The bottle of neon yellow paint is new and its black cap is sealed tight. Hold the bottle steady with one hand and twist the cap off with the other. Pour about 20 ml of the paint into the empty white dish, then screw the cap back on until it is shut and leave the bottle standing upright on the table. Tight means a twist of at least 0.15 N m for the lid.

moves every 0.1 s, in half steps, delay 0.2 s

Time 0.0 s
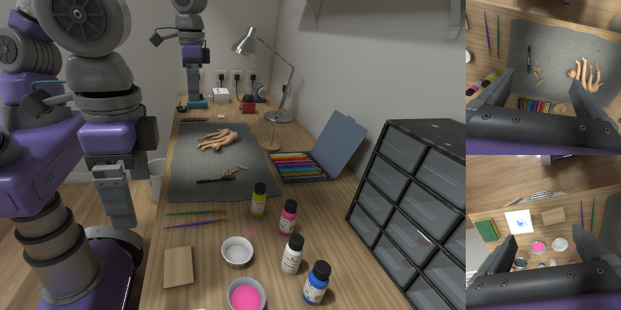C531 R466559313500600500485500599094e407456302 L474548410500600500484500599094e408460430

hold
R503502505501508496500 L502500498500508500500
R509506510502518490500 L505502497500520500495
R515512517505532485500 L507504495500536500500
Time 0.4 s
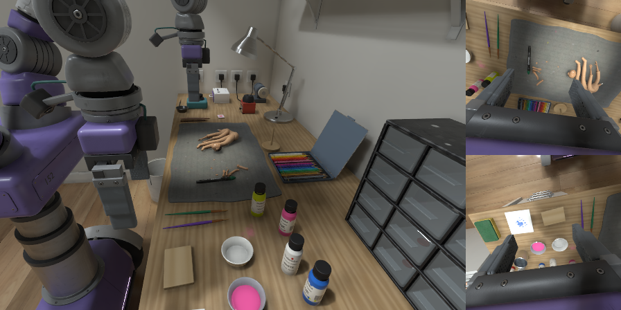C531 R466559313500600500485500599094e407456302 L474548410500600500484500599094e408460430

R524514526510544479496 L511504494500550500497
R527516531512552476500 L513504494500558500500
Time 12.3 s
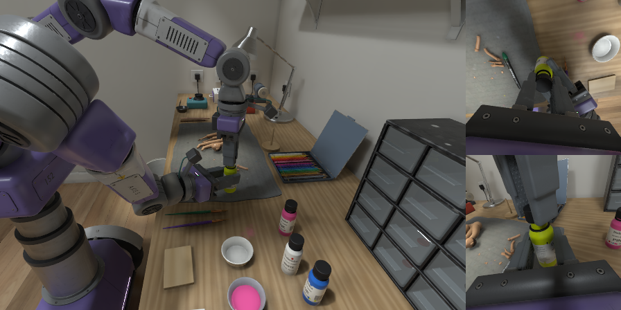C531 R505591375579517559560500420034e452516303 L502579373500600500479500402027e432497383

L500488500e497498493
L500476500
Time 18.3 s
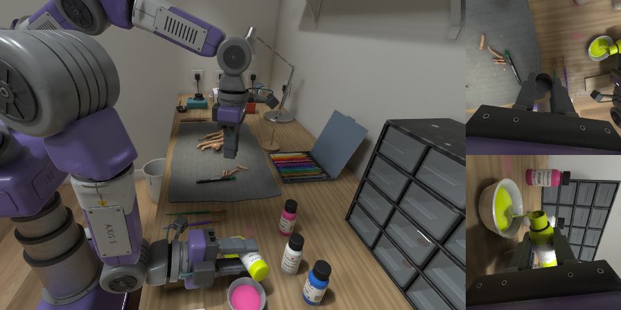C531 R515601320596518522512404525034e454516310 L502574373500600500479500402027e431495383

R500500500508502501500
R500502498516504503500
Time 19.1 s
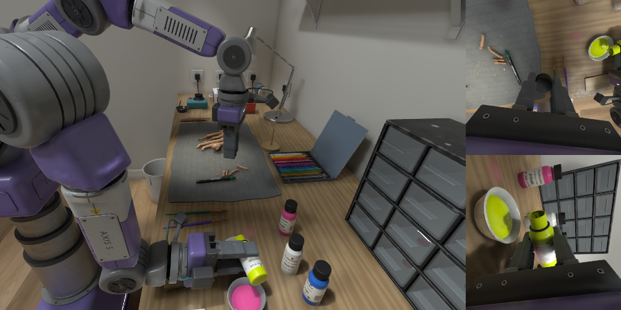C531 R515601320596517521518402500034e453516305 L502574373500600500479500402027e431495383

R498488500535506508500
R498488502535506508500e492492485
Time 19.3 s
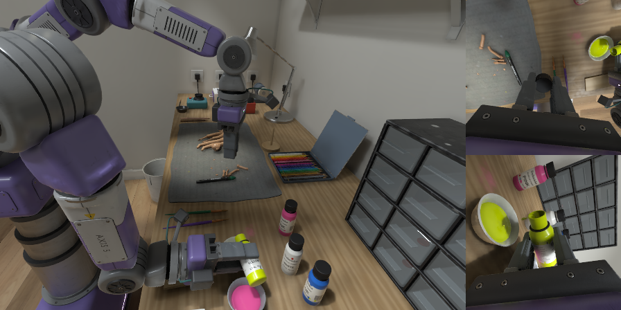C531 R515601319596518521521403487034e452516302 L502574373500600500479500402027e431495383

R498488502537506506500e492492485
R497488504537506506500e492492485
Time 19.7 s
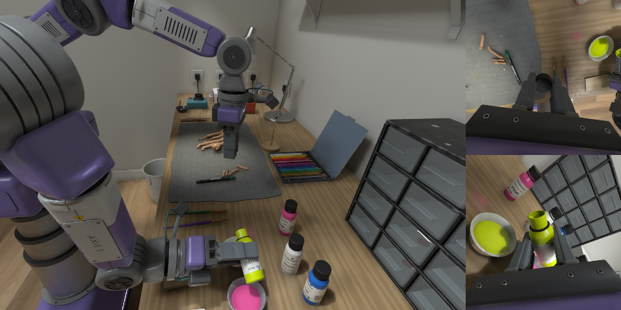C531 R514599320596518521524410464034e450514298 L502574373500600500479500402027e431495383

R496490510535506508500
R495490517535504508500
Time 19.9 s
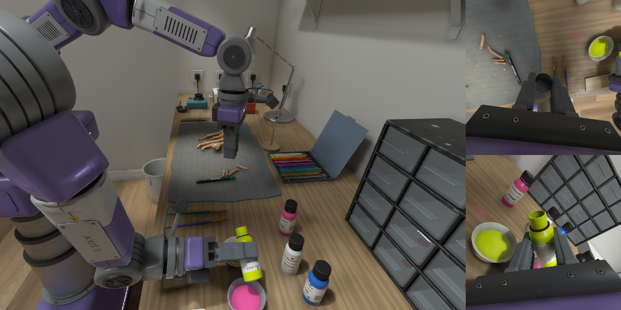C531 R514597320596517521526418449034e449513296 L502574373500600500479500402027e431495383

R493490529535500508500
R493490539535498510500
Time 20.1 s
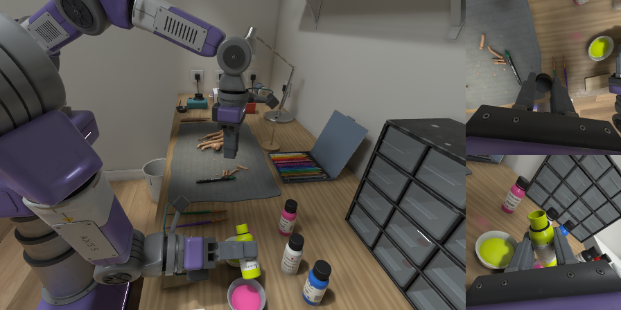C531 R514596321596517521527427438034e448513294 L502574373500600500479500402027e431495383

R492490547537496510500
R491490553537494510500
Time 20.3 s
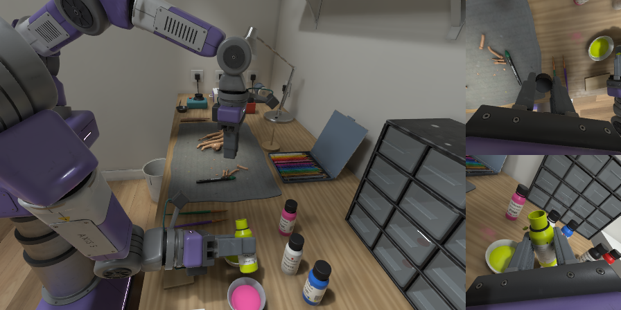C531 R513595324596517523529436428034e448512293 L502574373500600500479500402027e431495383

R492490559535492510500
R491490567533490512500e506500513
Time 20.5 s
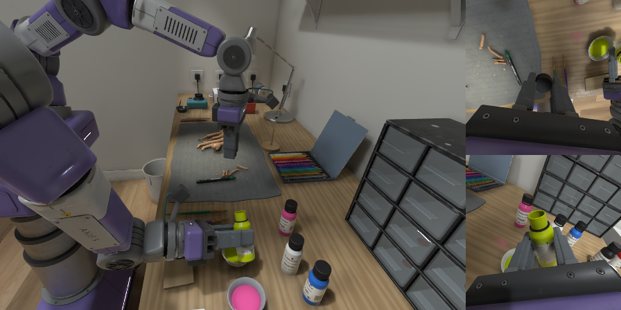C531 R512594329595518527532448421034e447512292 L502574373500600500479500402027e431495383

R487492577532488514500
R485492589532486514500
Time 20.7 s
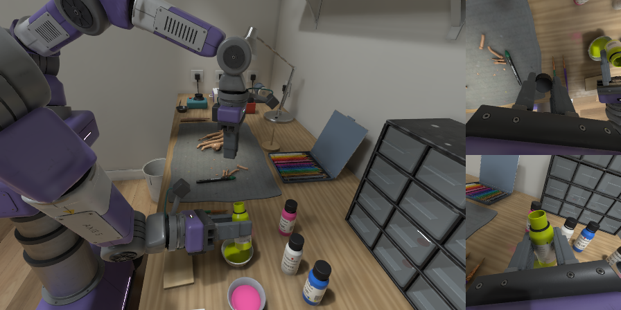C531 R511593335593517532536460416034e447512292 L502574373500600500479500402027e431495383

R483494599528482513500
R484494607526480513500
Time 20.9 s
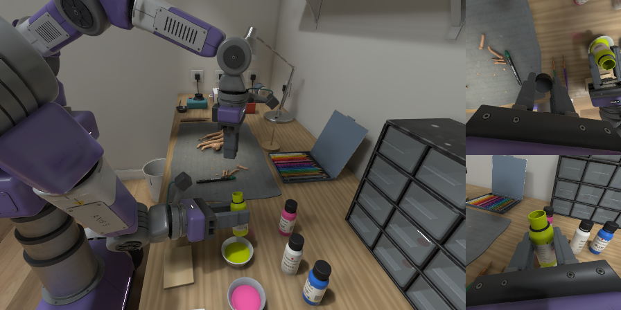C531 R510592343591518538541472413034e448512294 L502574373500600500479500402027e431495383

R484496605522480512500e516510535
R484498595516482511500
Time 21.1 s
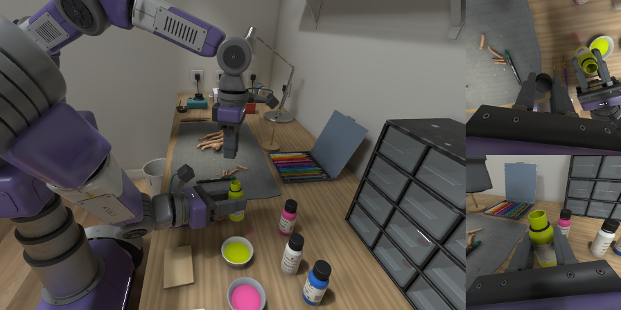C531 R509591351589517543546482413034e449514296 L502574373500600500479500402027e431495383

R489498567509486508500
R494498537506492503500
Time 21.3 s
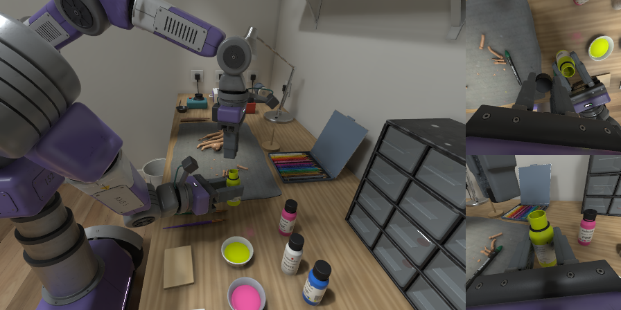C531 R507591362584517551553492415034e451515299 L502574373500600500479500402027e431495383

R496500513502496502500
R497500504
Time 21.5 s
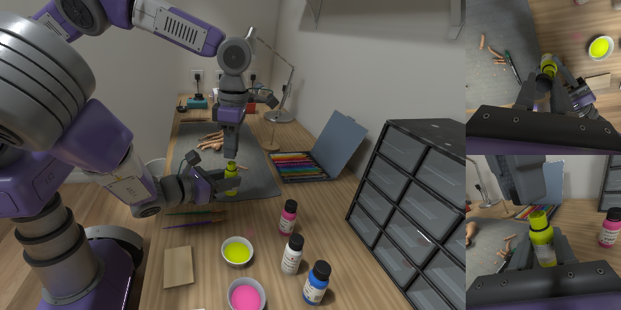C531 R505590373580517558559499419034e452515302 L502574373500600500479500402027e431495383

R500500500
hold
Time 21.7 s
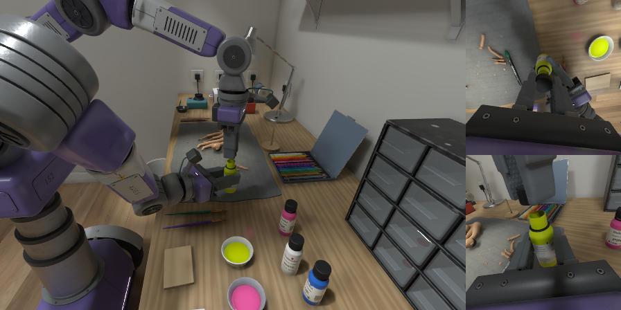C531 R505591375579517559560500420034e452516303 L502574373500600500479500402027e431495383

hold
hold
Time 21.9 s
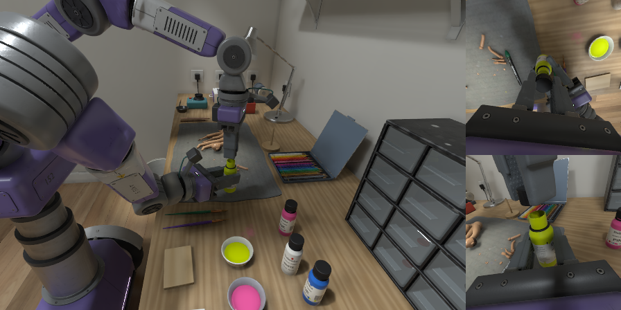C531 R505591375579518559560500420034e452516303 L502574373500600500479500402027e431495383

hold
hold
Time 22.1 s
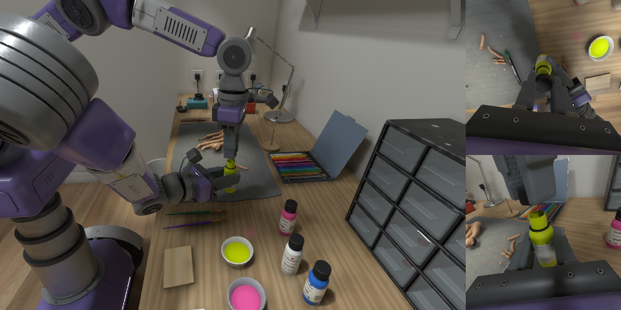C531 R505591375579518559560500420034e452516303 L502574373500600500479500402027e431495383

hold
hold
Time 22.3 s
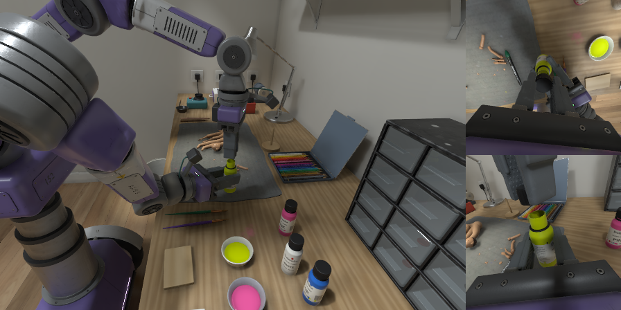C531 R505591375579518559560500420034e452516303 L502574373500600500479500402027e431495383

hold
L500508500
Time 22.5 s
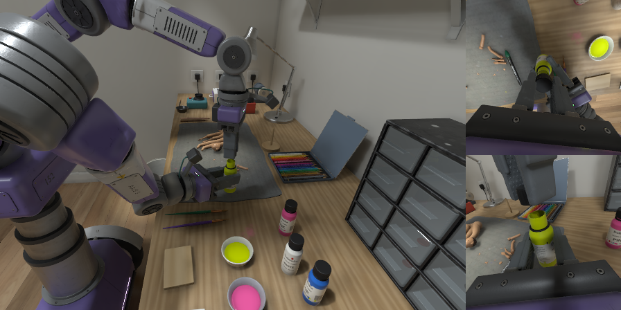C531 R505591375579518559560500420034e452516303 L502574373500600500479500402027e431495383

L502518500
L502526500
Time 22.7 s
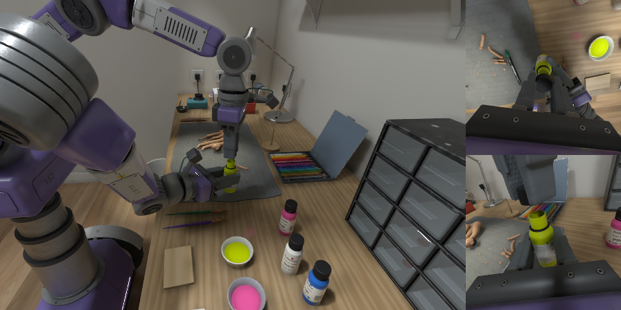C531 R505591375579518559560500420034e452516303 L502574373500600500479500402027e431495383

L502526500
L500522500
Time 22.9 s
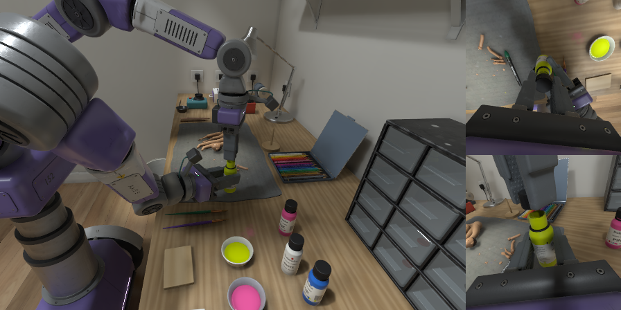C531 R505591375579518559560500420034e452516303 L502575373500600500479500402027e431496383

L500516500
L500510500
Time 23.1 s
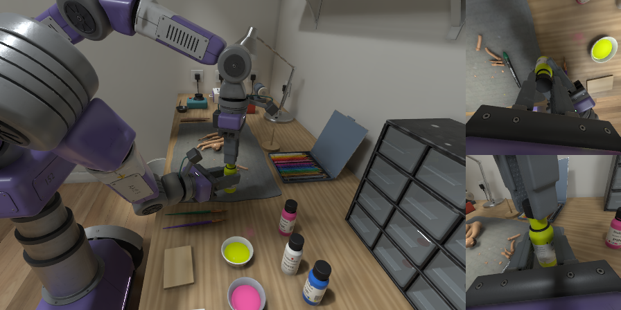C531 R505591375579518559560500420034e452516303 L502578373500600500479500402027e432497383

hold
hold
